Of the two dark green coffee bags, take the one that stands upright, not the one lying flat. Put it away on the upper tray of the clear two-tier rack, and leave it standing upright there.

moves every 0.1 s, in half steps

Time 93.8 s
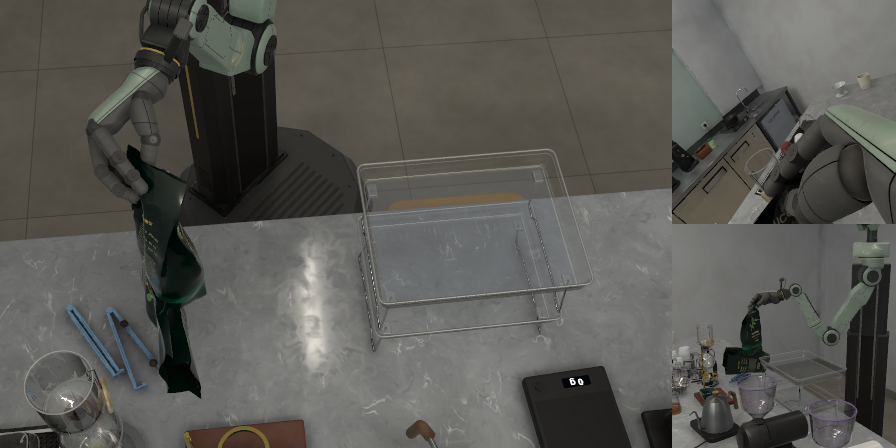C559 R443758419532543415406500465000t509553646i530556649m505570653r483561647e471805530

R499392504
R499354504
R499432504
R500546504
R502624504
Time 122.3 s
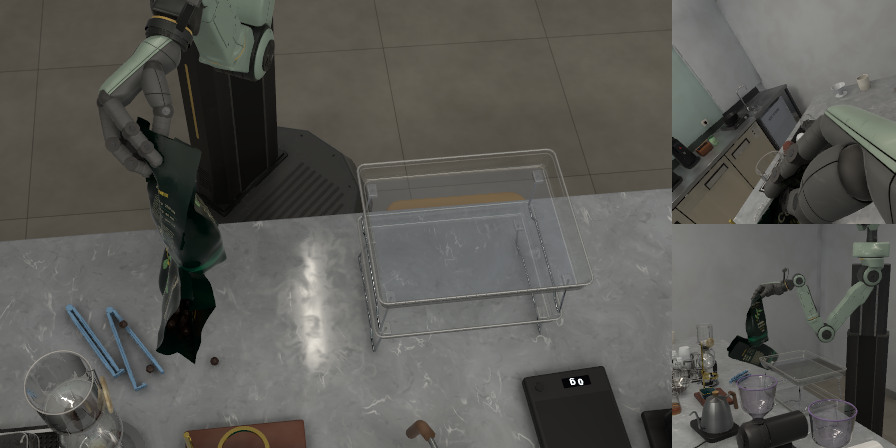C559 R449743422532545417406502465000t508554645i530554648m505571654r484561646e470798519

R509666521527500489500
R508642517523500491500
R500474502496500500500
R492342487477500509500
R491340489477500509500
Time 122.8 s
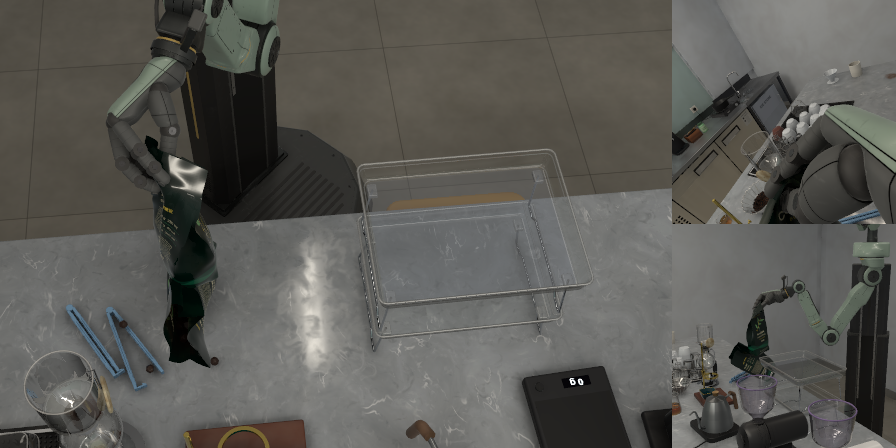C559 R450751423533548419406505465000t508554645i530554648m505571654r483562647e472801524

R499496504500500500500
R506646517523500491500
R511666521527500489500
R503512506502500498500
R493362489479500509500
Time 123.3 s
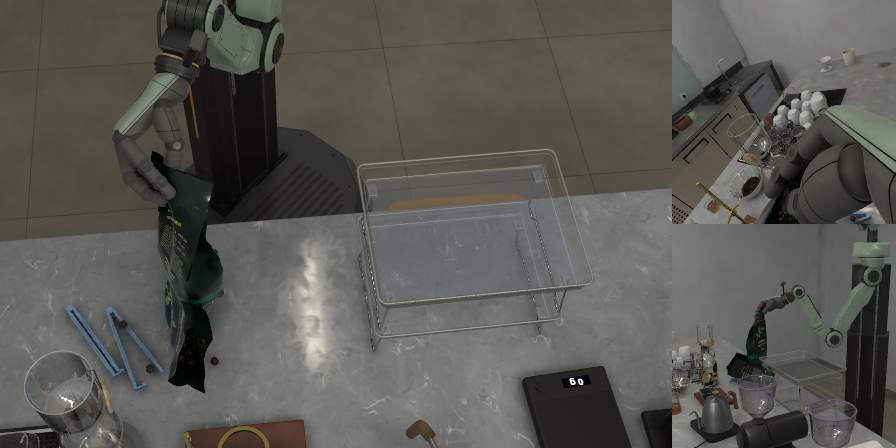C559 R450764425535552422407510465000t508554645i530554648m505571654r483564648e474805530

R490306483471500512500
R495374493483500506500
R500454500494500503500
hold
hold
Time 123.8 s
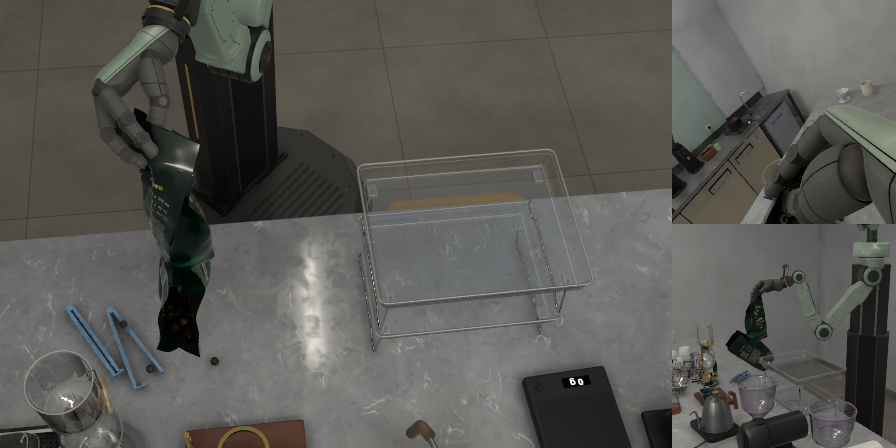C559 R449738422532543416406500465000t508554645i530555648m505571654r484561646e469795517

hold
hold
hold
hold
hold
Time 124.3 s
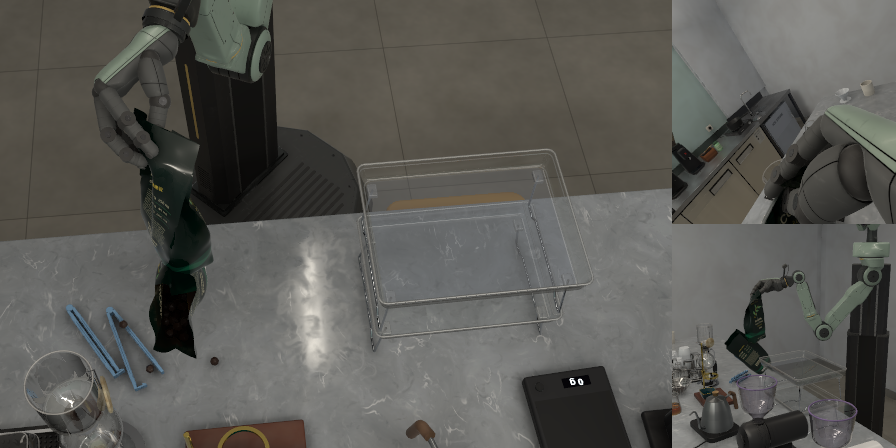C559 R449738421532543416406500465000t508554645i530555648m505571654r483561647e469795517

hold
hold
R500466504
R501454506
R505536522513500494500
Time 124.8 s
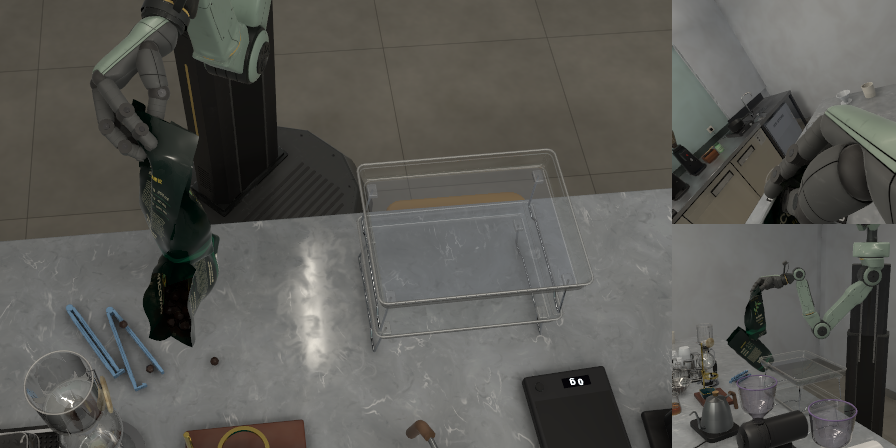C559 R449733422532543415406500465000t508554645i530555648m505571654r484561646e468792513

R511642539529500490500
R514680545531500490500
R506556519510500497500
R494400483484500504500
R487318459471500510500
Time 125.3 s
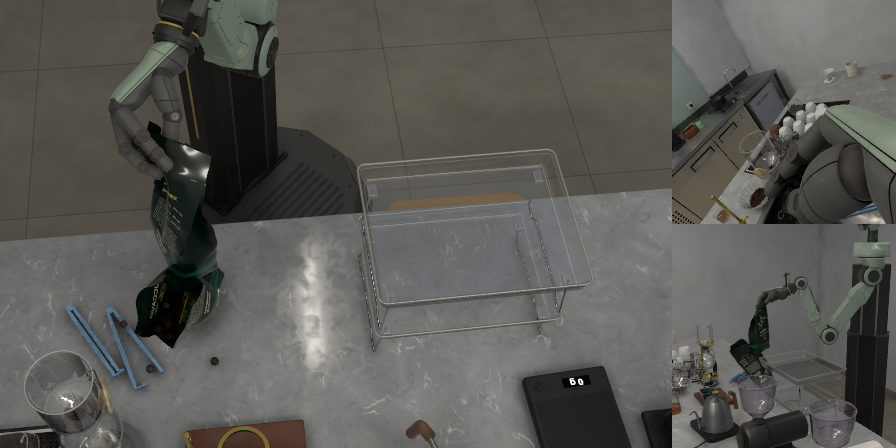C559 R451749426533550420407507465000t508554645i530554648m505571654r483563647e471799521

R491408479487500506500
R504560520512500497500
R514668545529500490500
R512616535519500494500
R500458498494500501500
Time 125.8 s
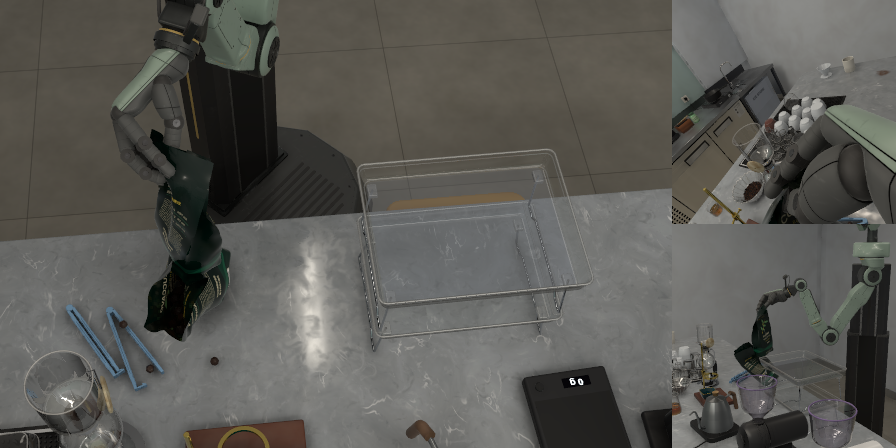C559 R451759429534554423407510466000t508554645i529554648m505571654r483562647e473803527

R488344465475500507500
R486356466477500507500
R500498502500500500500
R511630537523500493500
R514660545527500491500
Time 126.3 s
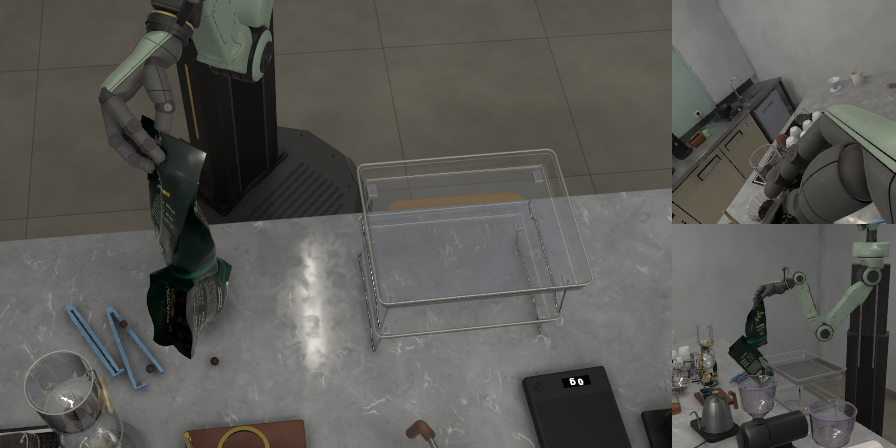C559 R450751426534552421407508465000t508554645i529554648m505571654r483563647e471799521

R504524514504500498500
R491382477483500506500
R485322460473500509500
R496438484490500503500
R509588525515500494500
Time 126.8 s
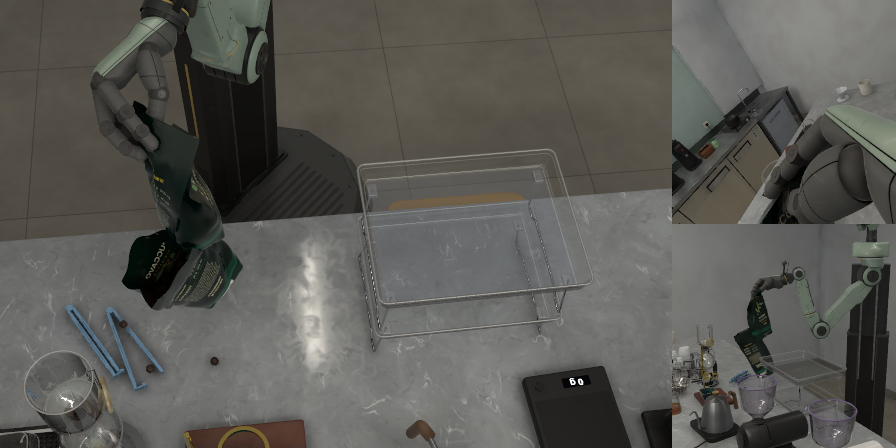C559 R449737422532546417406502465000t508554645i529554648m505571654r484560646e469793514

R516678548531500490500
R510590529513500494500
R495432489488500503500
R485328460473500509500
R490378471481500506500
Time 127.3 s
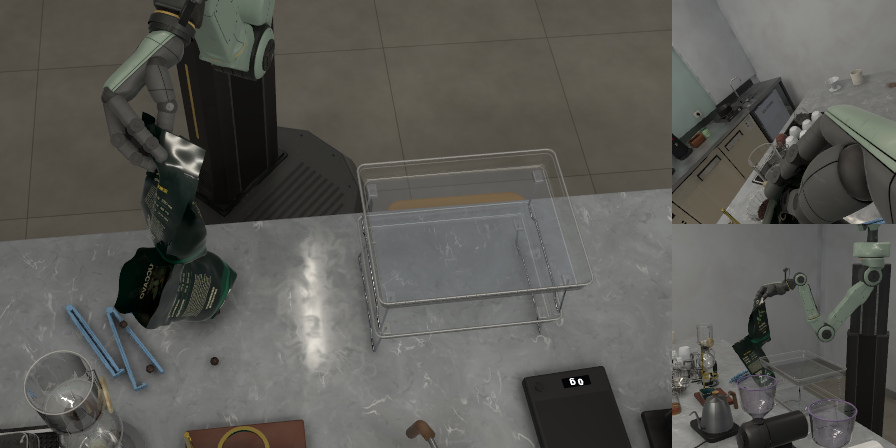C559 R449741424532547418406504465000t507554645i529553648m505571654r483562647e469795517

R503530512506500497500
R513650543525500491500
R513644541523500491500
R500494504500500500500
R488360469479500507500
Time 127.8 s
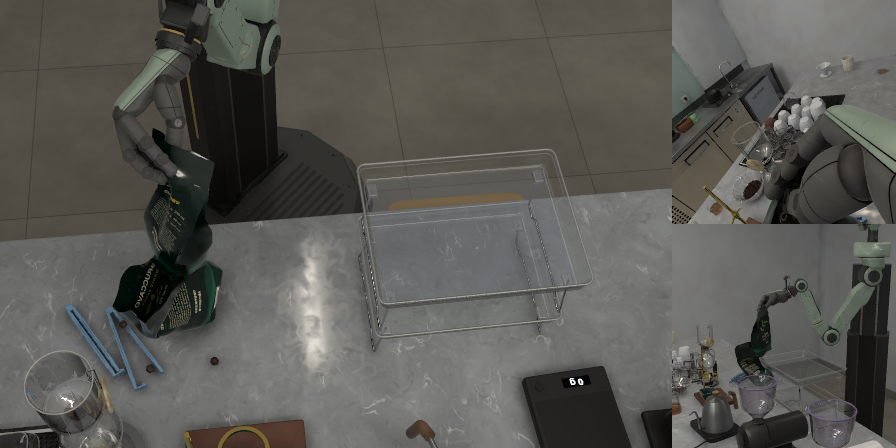C559 R451756428534553422407509466000t507554645i529553647m505571654r483563647e472802525

R487330461473500509500
R499468492496500502500
R510612531519500494500
R514674549529500488500
R505558524509500495500
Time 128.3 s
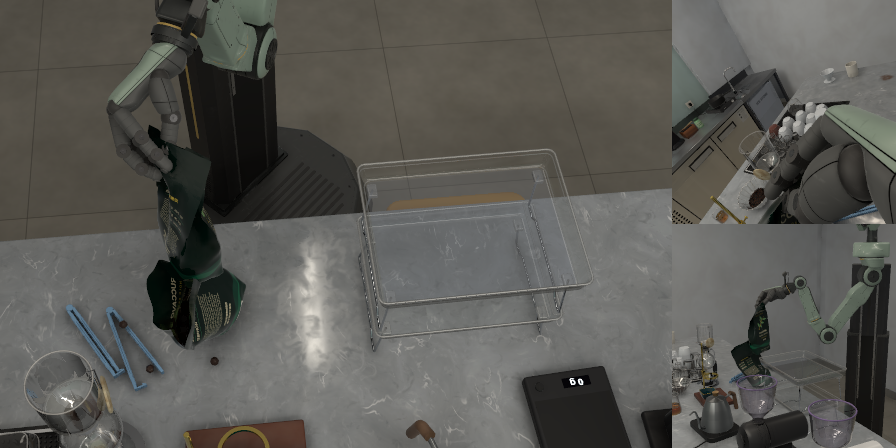C559 R451758428534554423407510466000t507554645i529553647m505571654r483562647e472802525

R492404483485500506500
R485318458471500510500
R490356465477500507500
R499430490
R503478508
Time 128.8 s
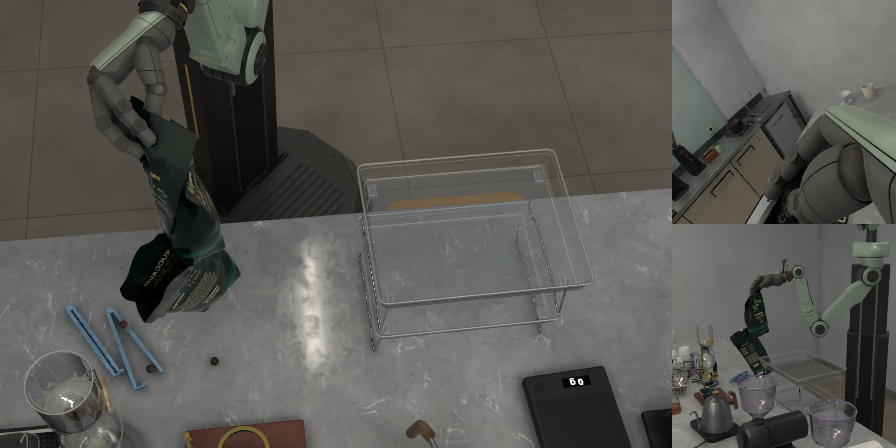C559 R449730421532543416406500465000t507554645i529553647m505571654r484560646e468790511

hold
R499494504
hold
hold
hold
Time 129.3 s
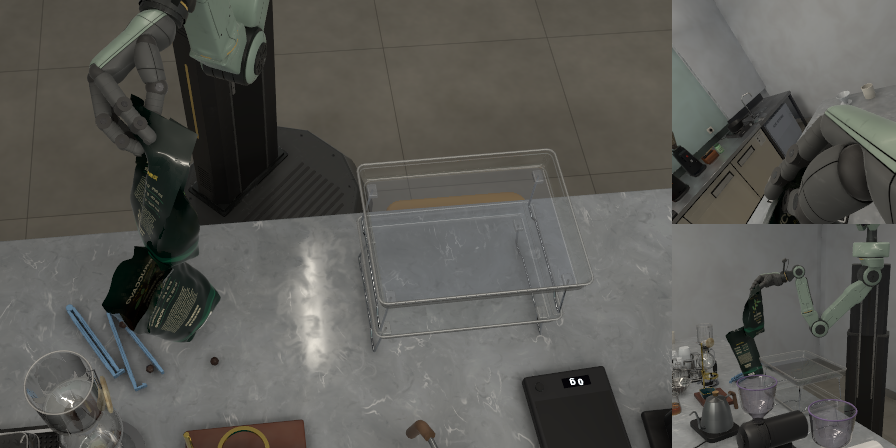C559 R449730421532543415406500465000t507554645i529553647m505571654r483562647e468790511

hold
hold
hold
hold
hold
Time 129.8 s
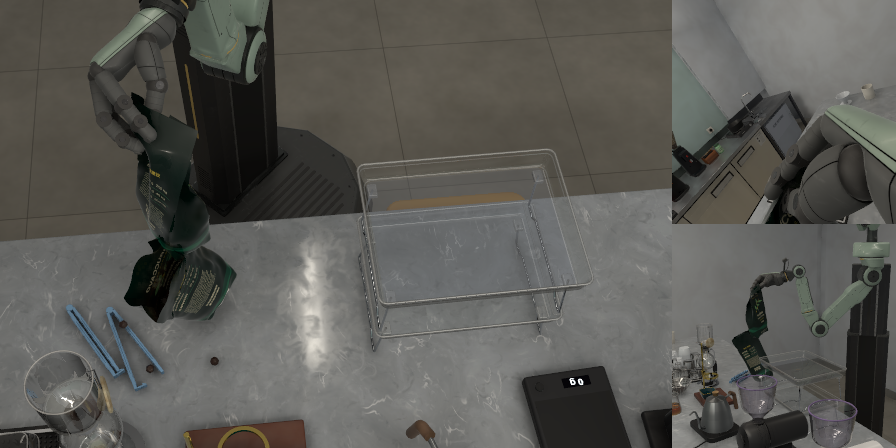C559 R449730422532543415406500465000t507554645i529553647m505571654r484561646e468790511

hold
hold
hold
hold
hold
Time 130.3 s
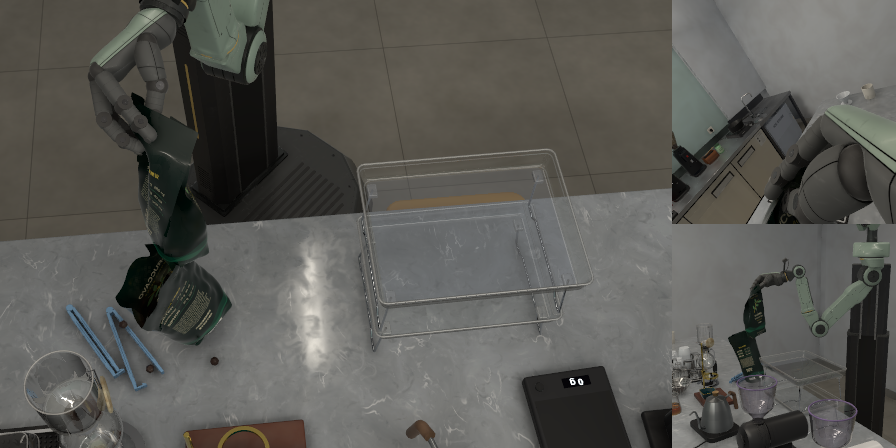C559 R449730422532543415406500465000t507554645i529553647m505571654r483561646e468790511

hold
hold
hold
hold
hold
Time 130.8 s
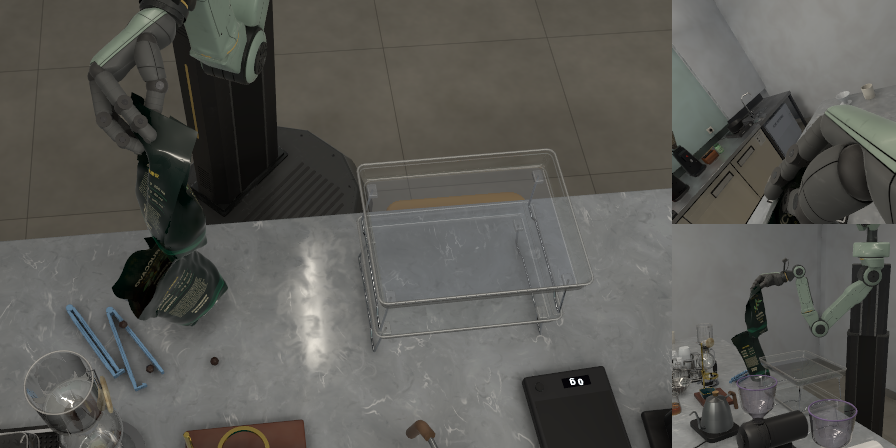C559 R449730422532543415406500465000t507554645i529553647m505571654r484561646e468790511

hold
hold
hold
hold
hold
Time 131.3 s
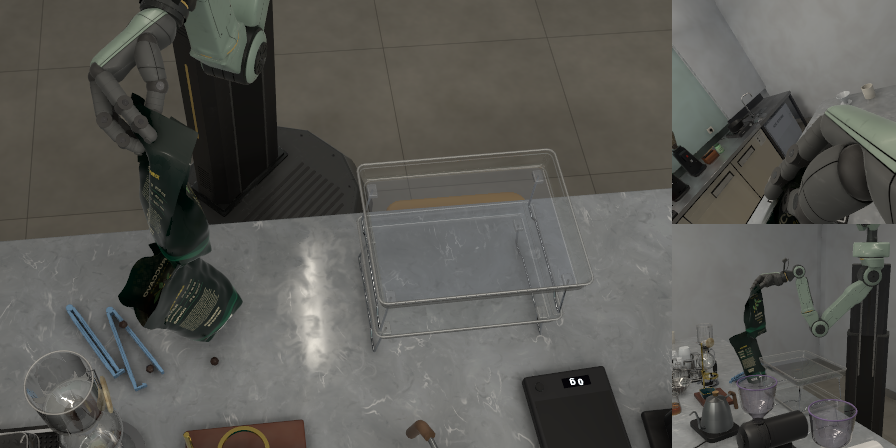C559 R449730422532543415406500465000t507554645i529553647m505571654r484561646e468790511

hold
hold
hold
hold
hold
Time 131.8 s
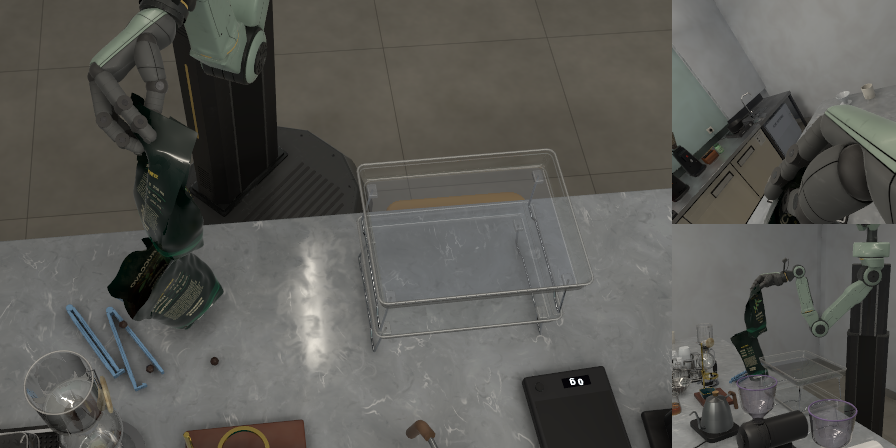C559 R449730422532543415406500465000t507554645i529553647m505571654r484561646e468790511

hold
hold
hold
hold
hold
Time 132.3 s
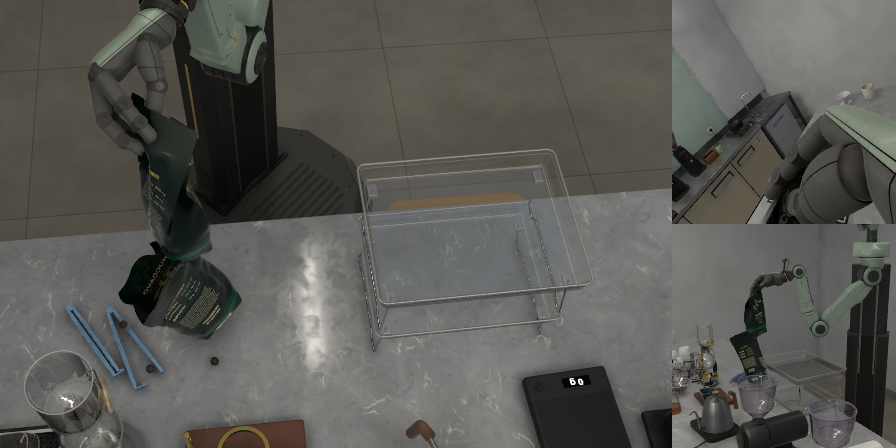C559 R449730422532543415406500465000t507554645i529553647m505571654r484561646e468790511

hold
hold
hold
hold
R500484504
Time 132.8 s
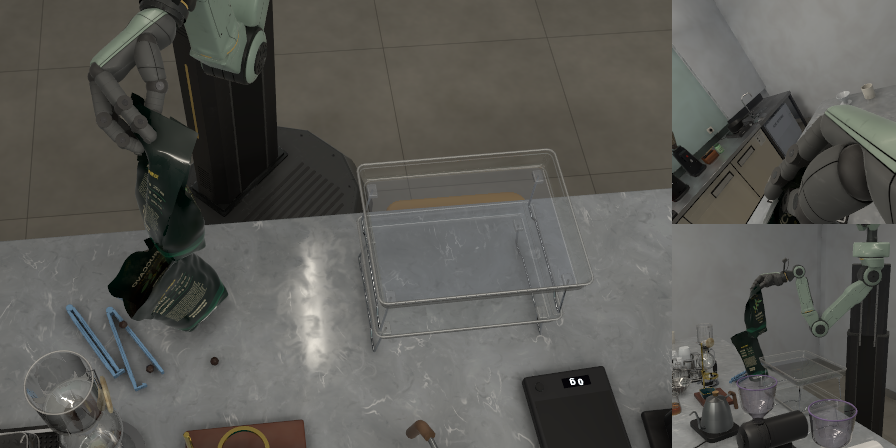C559 R449730422532543415406500465000t507554645i529553647m505571654r484561646e468790511

R501490506502500500500
R504566516514500496500
R507648525525500491500
R506576513511500495500
R499414490486500504500
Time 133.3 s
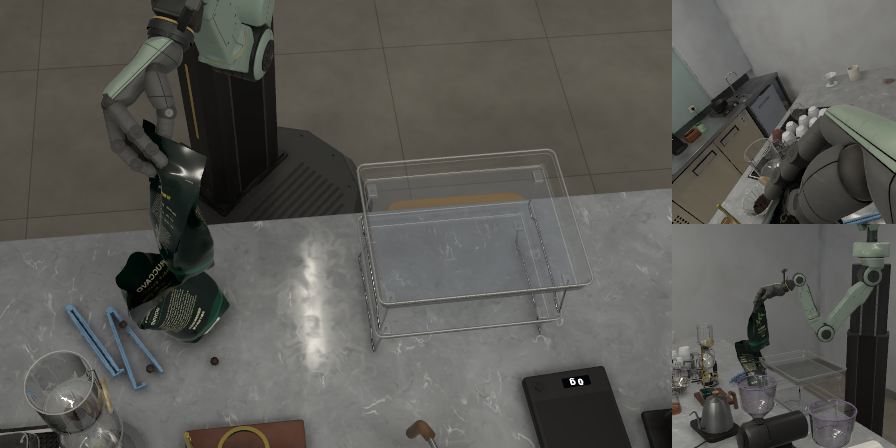C559 R450747425533550420406507465000t507554645i529553647m505571654r483562647e470798519

R496392486485500506500
R501534506508500499500
R504618520519500494500
R503510506502500498500
R497370488479500507500
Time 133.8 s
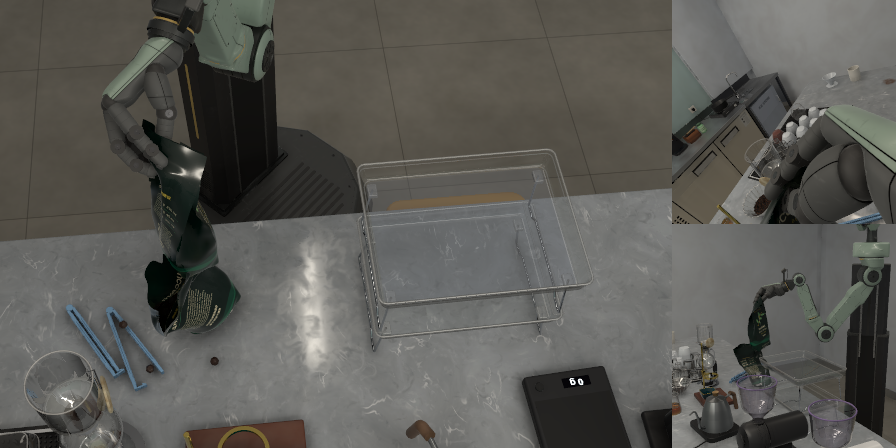C559 R450745424533549420406506466000t507554645i529553647m505571654r483562647e470796518

R494368487479500507500
R495444493
R498488498498500500500
R500498504498500500500
hold
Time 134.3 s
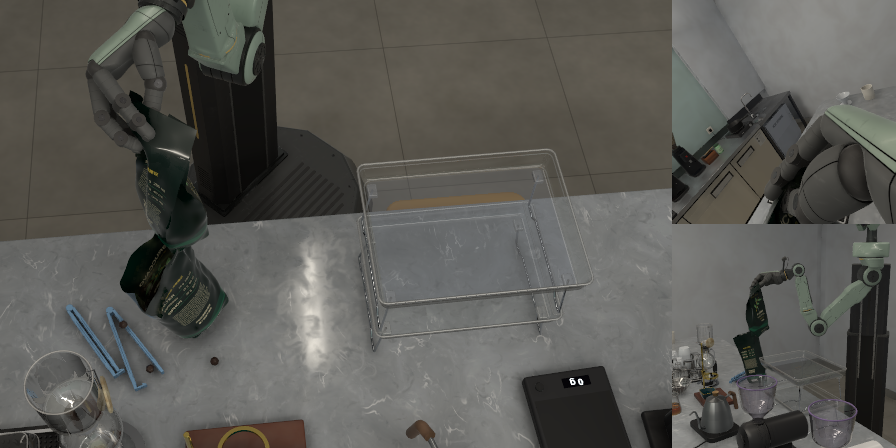C559 R449728421531543415406500465000t507554645i529553647m505571654r484561646e467789510

hold
hold
hold
hold
hold
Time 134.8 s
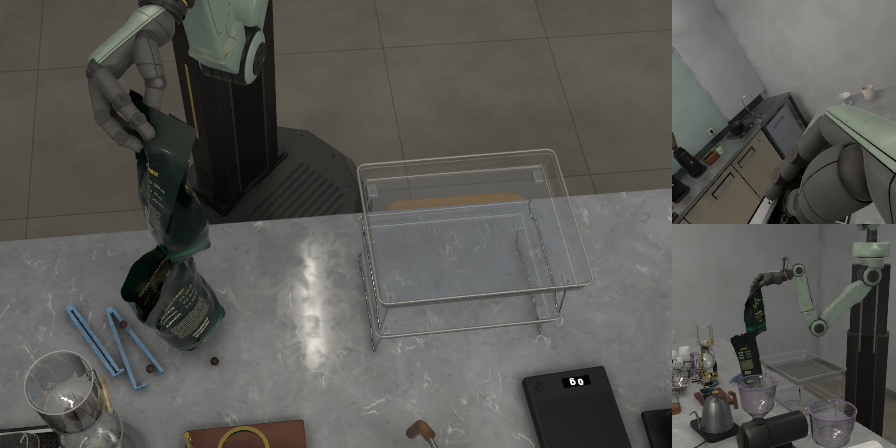C559 R449728421531543415406500465000t507554645i529553647m505571654r483561646e467789510

hold
hold
R500470504
R500464504502500500500
R504546514514500496500
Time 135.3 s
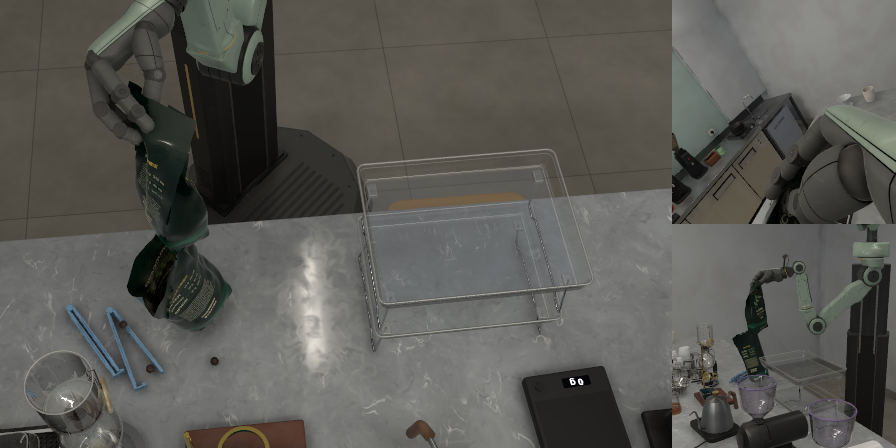C559 R449724422531543415406500465000t507554645i529553647m505571654r484561646e467785507

R507642523525500491500
R504572514511500495500
R497410492486500504500
R497392490485500506500
R501534506508500499500
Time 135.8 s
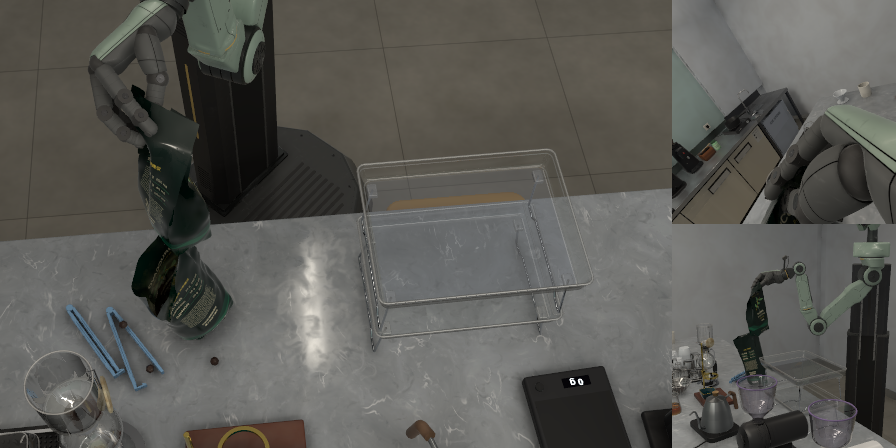C559 R449728423532545417406502465000t507554645i529553647m505571654r483562647e467787508

R504614520519500494500
R503508508502500498500
R497368488479500507500
R494368487479498509500
R495446495
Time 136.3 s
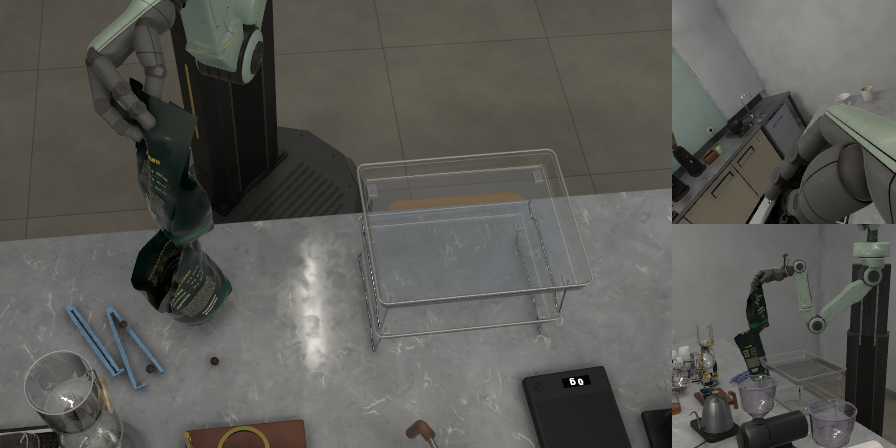C559 R449722422532543416406500465000t507554645i529553647m505571654r484561646e466784506

hold
R500496504
hold
Rr501494497
hold
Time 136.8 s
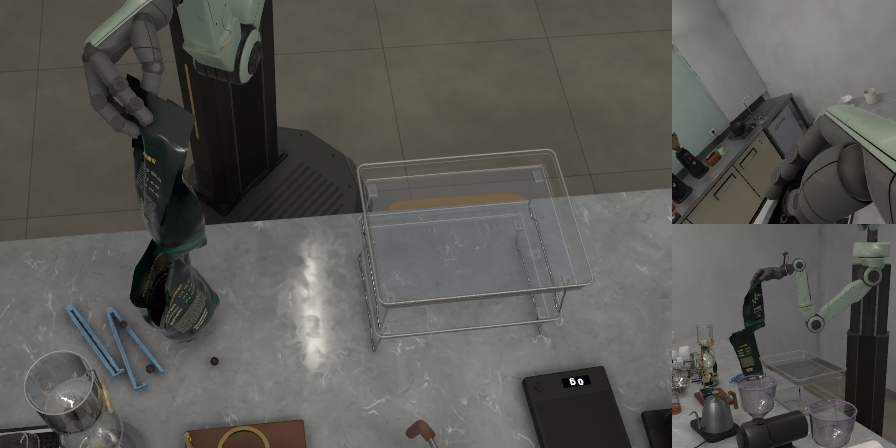C559 R449722422532543415406500465000t507554645i529553647m505571654r483562647e466784505

hold
hold
hold
hold
R500476504
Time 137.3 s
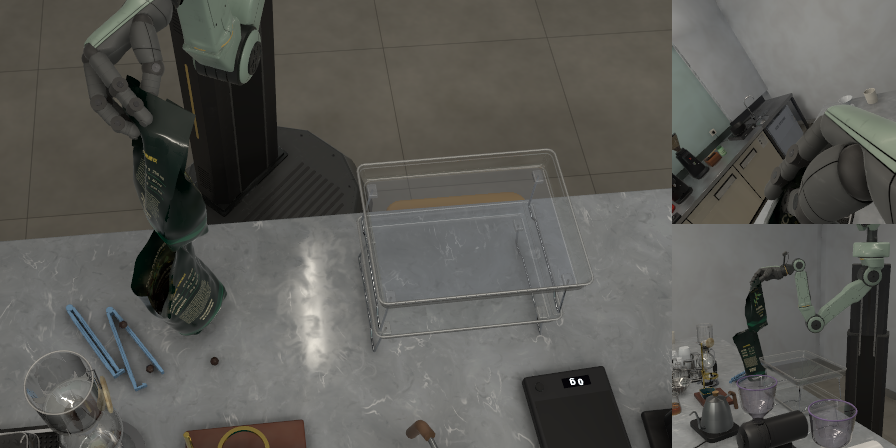C559 R449722422532543415406500465000t507554645i529553647m505571654r483562646e466784505

R501474506502500498500
R504552514513500494500
R507648521527500491500
R509684525531500490500
R503560512510500497500
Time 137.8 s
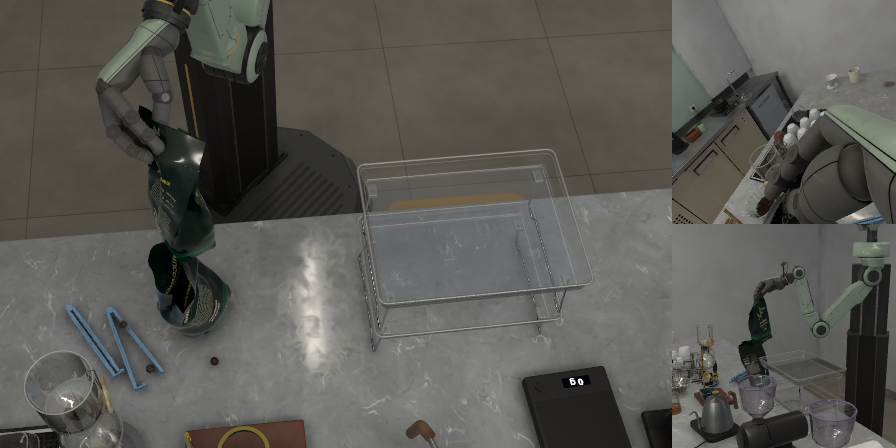C559 R450745425534554423407510466000t507554645i529553647m505571654r483562646e469794515

R497402490485500506500
R491312479471500510500
R495404491486500504500
R501562512512500497500
R509672525529500490500
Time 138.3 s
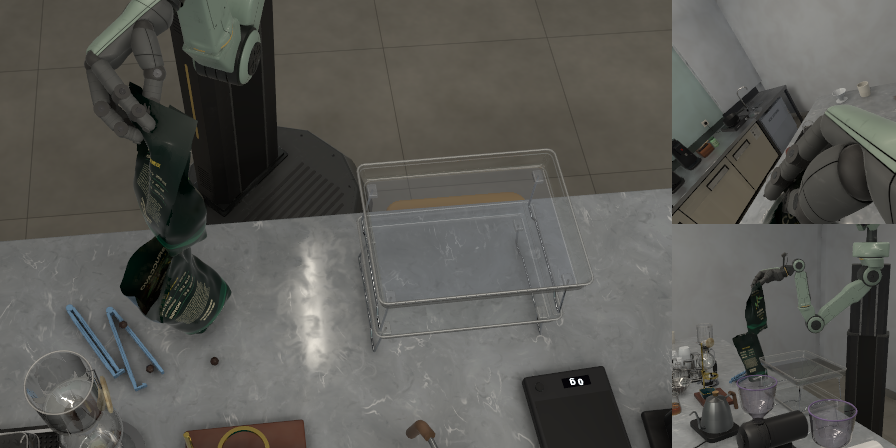C559 R449730423533549419406505465000t507554645i529552647m505571654r483562646e467786508

R508622519519500494500r501494497
R500462500494500503500
R492336483475500509500
R492346483477500507500
R500500500500500500500
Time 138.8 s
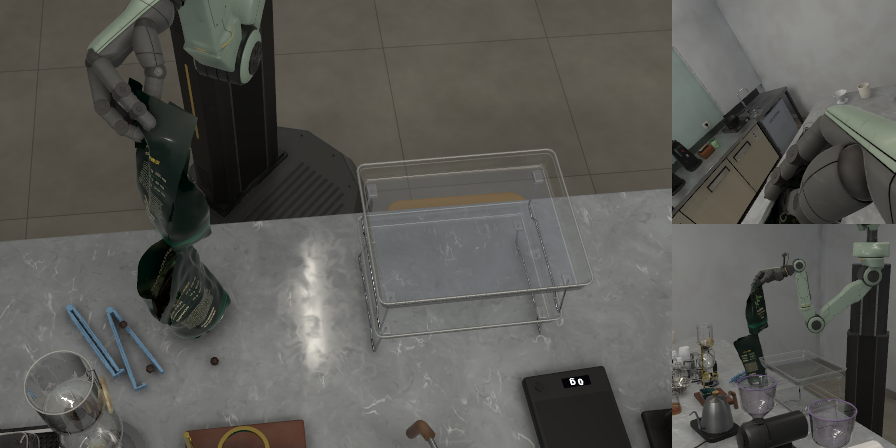C559 R449723422532546417406502465000t507554645i529552647m505571654r483562646e466782505

R507638521523500493500
R509668527529500490500
R503528510506500497500
R494376487479500507500
R491308479469500510500r501494497
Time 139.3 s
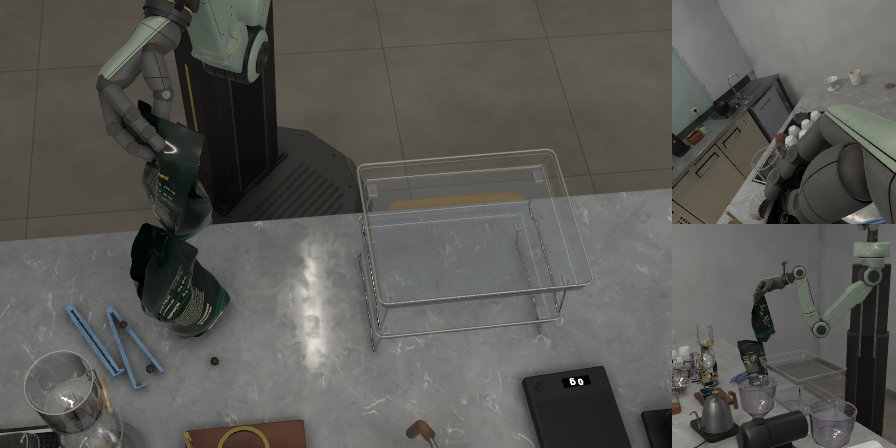C559 R450734424533549419406506465000t507554645i529552647m505571654r483562646e467789510

R494366485479500507500
R499448494
R502494502
hold
hold
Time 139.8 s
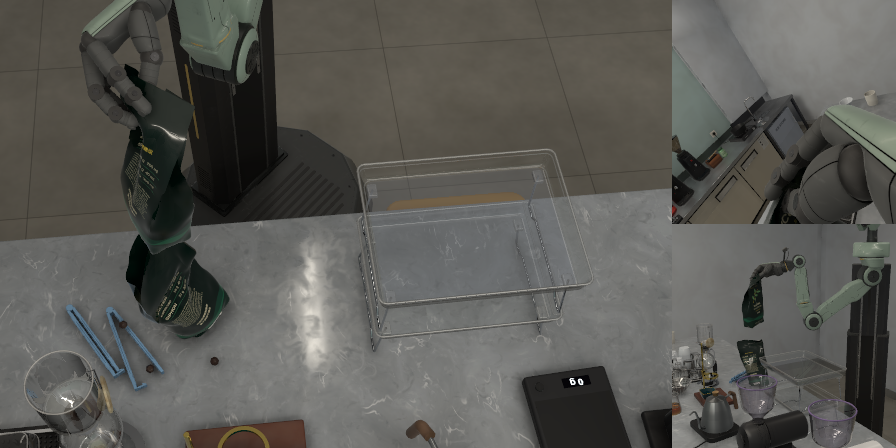C559 R449716422532543415406500465000t507554645i529552647m505571654r483562646e465779502

hold
Rr501496498
hold
hold
hold
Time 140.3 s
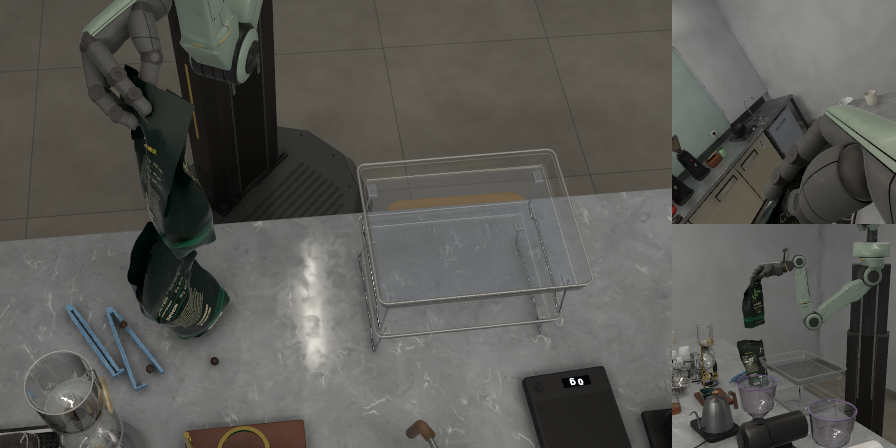C559 R449716421532543415406500465000t507554645i529552647m505571654r483563646e465780502

hold
hold
hold
hold
hold
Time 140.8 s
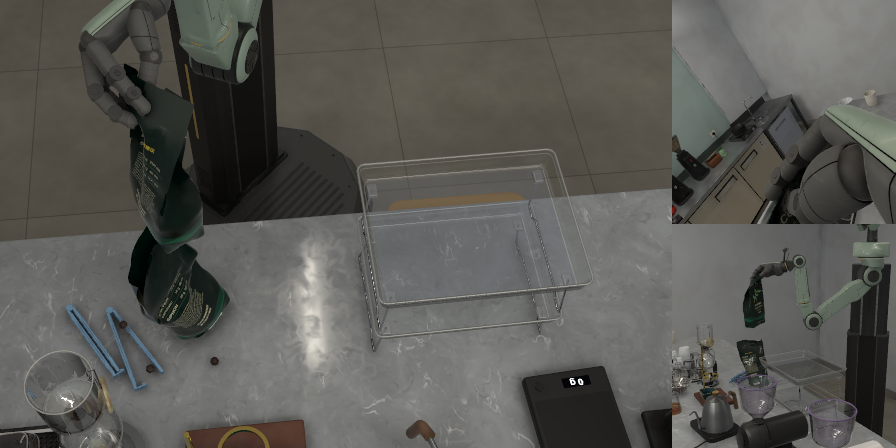C559 R449716422532543415406500465000t507554645i529552647m505571654r483563645e465780502

R500498502
hold
hold
hold
hold
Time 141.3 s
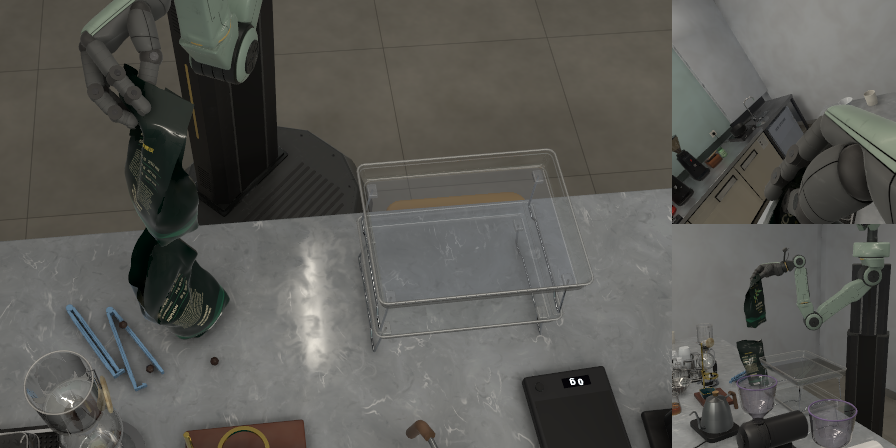C559 R449716422532543415406500465000t507554645i529552647m505571654r483562645e465780502

hold
hold
hold
hold
hold
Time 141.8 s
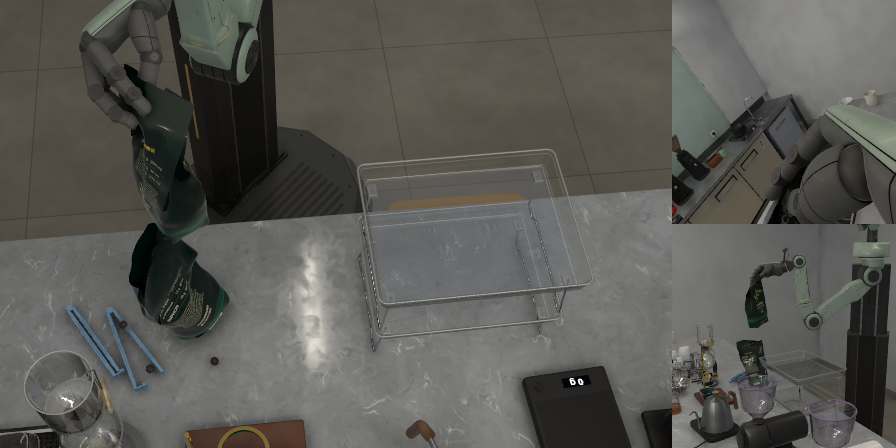C559 R449717422532543415406500465000t507554645i529552647m505571654r483562645e465780502

hold
hold
hold
hold
hold
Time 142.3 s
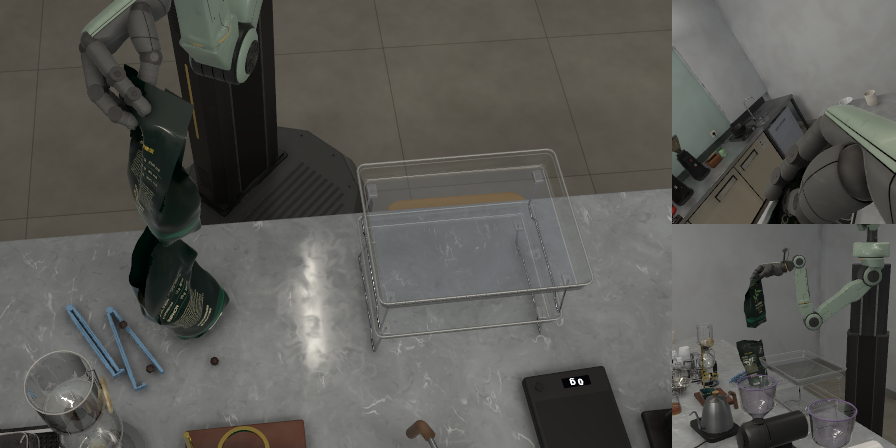C559 R449717422532543415406500465000t507554645i529552647m505571654r483562645e465780502

hold
hold
hold
hold
hold
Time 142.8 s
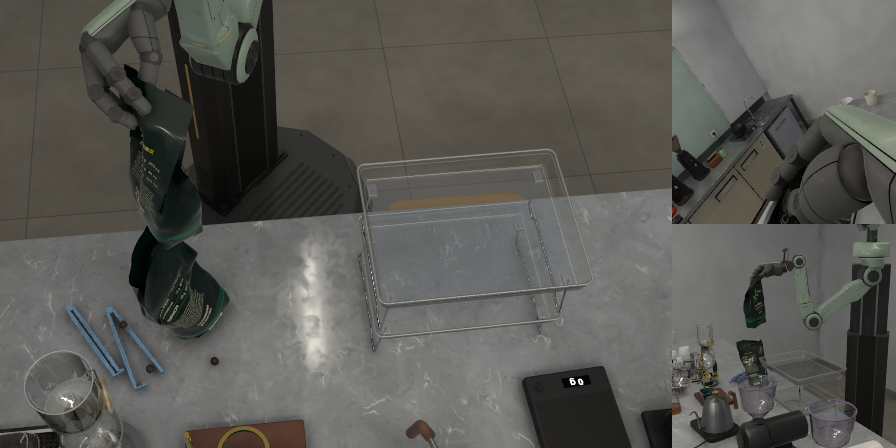C559 R449717422532543415406500465000t507554645i529552647m505571654r483562645e465780502

hold
hold
hold
hold
hold
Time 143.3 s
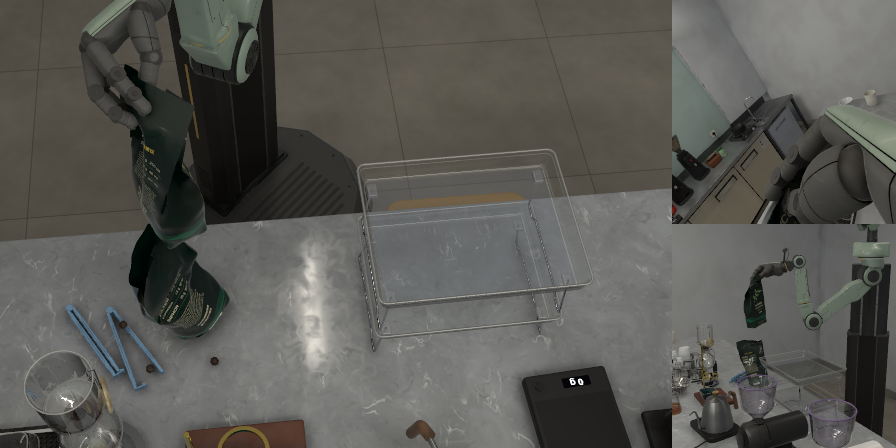C559 R449717422532543415406500465000t507554645i529552647m505571654r483562645e465780502

hold
hold
hold
R506498503t515522491i497493496r501496499
R512498502t515520493i497495497m501483492r501497499
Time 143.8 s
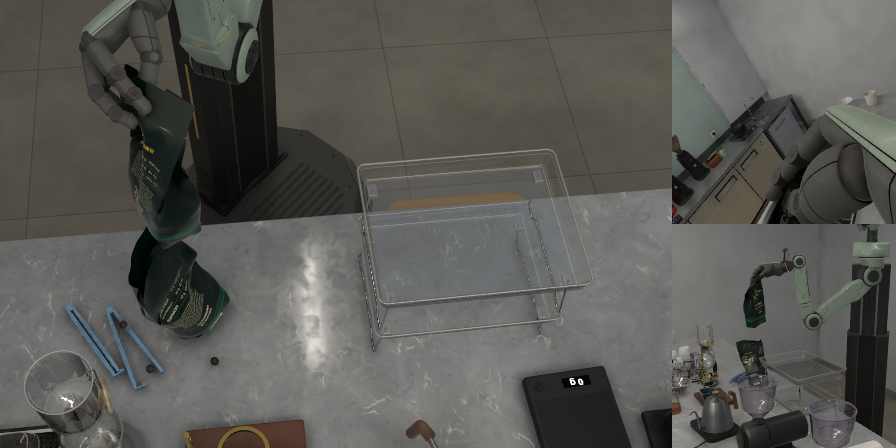C559 R449717422532543415406500465000t507554645i528552647m505571654r483563645e465780502

R525498505t515518494m501484493
R535496506t516517495i500495498
R545498506t516516495
R553502507i500495498m501485493
R566506510t515515496
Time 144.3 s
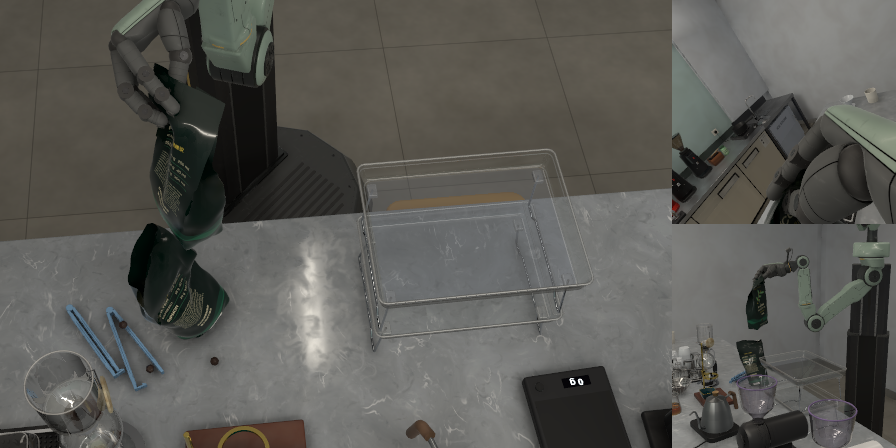C559 R459717423532543415406500465000t506554645i526554648m505571654r484564646e473781501

R578510512i500495498
R592514513
R600518514
R604520513
R606522513
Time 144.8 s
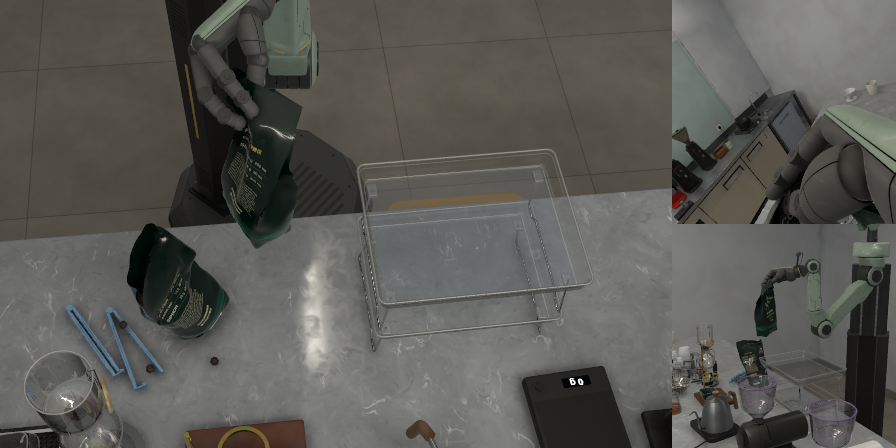C559 R485722426531542415406500465000t506554645i527554648m504571654r484564646e494786504

R607522515
R605520515
R605520515
R604520513t515515496
R600518512
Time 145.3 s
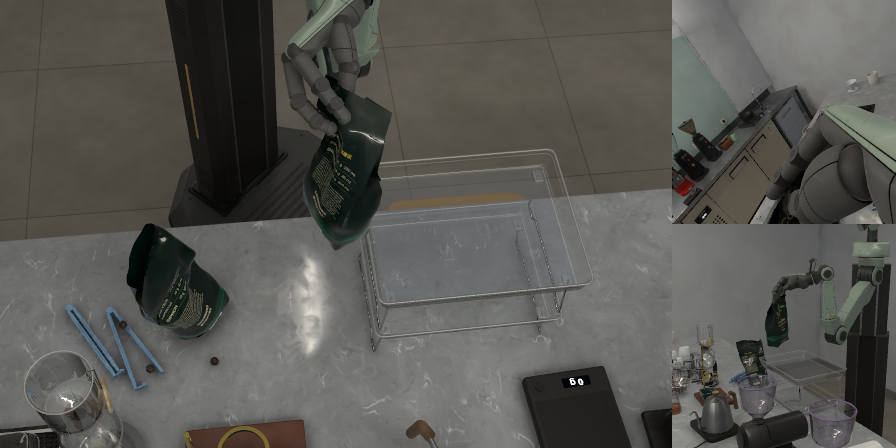C559 R514728429531543415406500465000t506553645i527554648m504571654r484563646e515790513

R596514512
R598510514
R600506514
R596502514
R586502513
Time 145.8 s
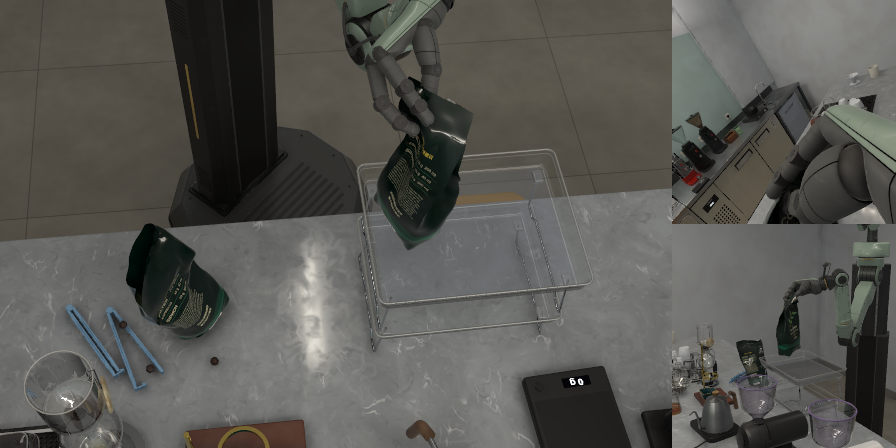C559 R541731433531543415406500465000t506553645i527555648m504571654r484563646e532790521

R574508511
R562516508
R549524506
R539532507
R527540505
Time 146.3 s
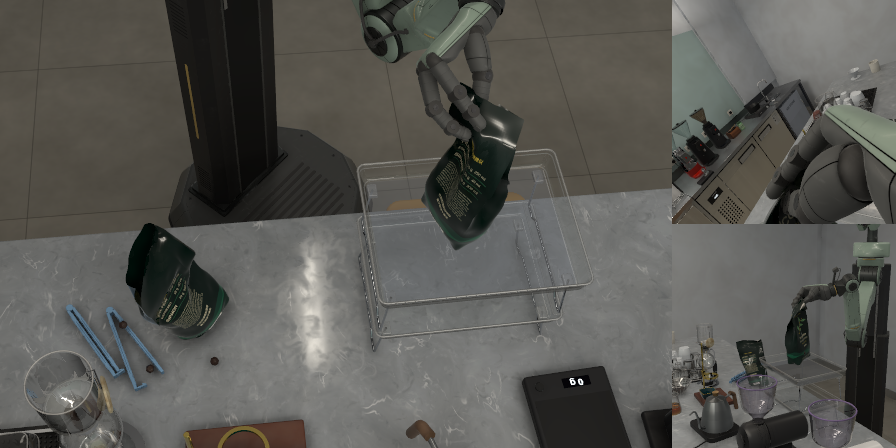C559 R558737435531543415406500465000t506553646i527555648m504570654r484563646e538791528

R517544504
R506542503
R502534502
R500530500
R500528500
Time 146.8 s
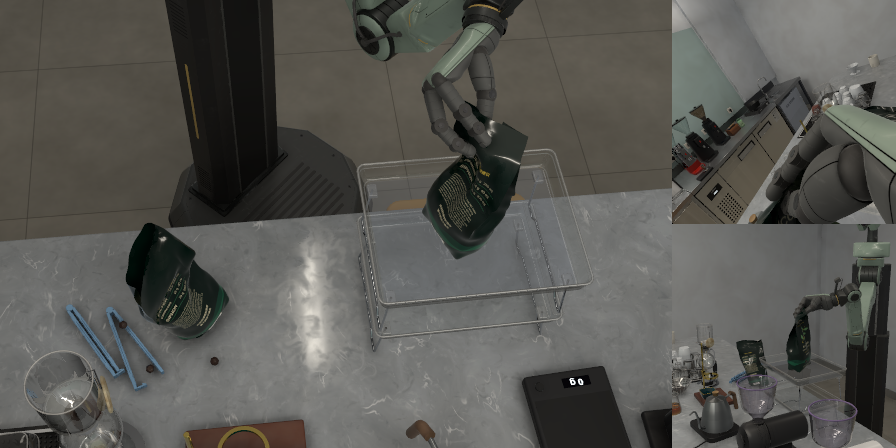C559 R560747435532542415406500465000t506552646i527553647m504570653r484561645e535796533

R500520500
R502512498
hold
R500502500
hold
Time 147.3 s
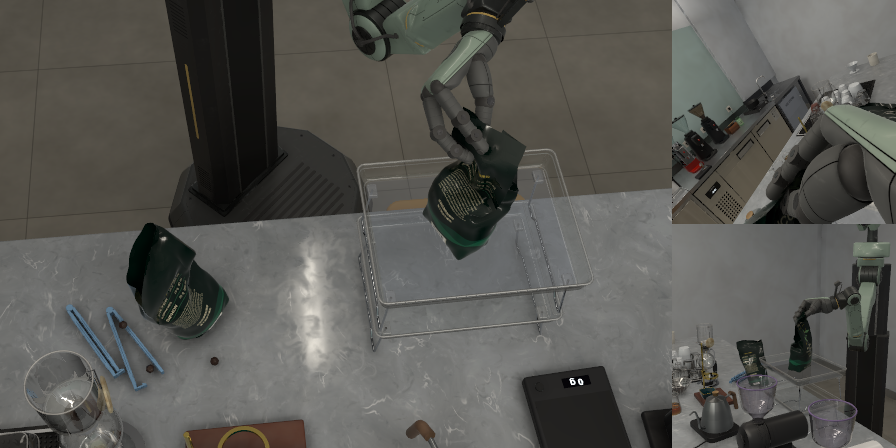C559 R560750435532543415406500465000t507552646i527554648m504570653r484560645e533798534

hold
hold
hold
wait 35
R500498500
hold
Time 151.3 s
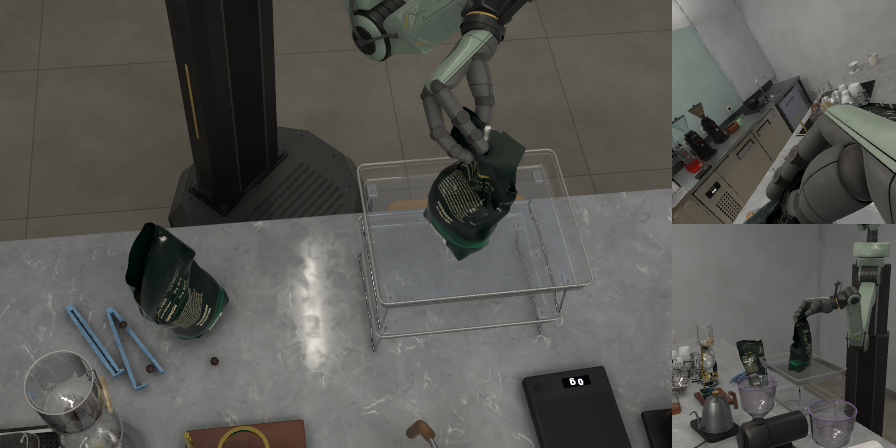C559 R560750435532543415406500465000t507552646i527554648m504570654r484561645e533798534

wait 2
R500502500
Rt514509498i500501500m501491495r500504500
Rt513490502i500514503m501507498r499514501
Rt513471503i500537504m501516498r499527501
Rt512465503i500534503m501521497r500522500
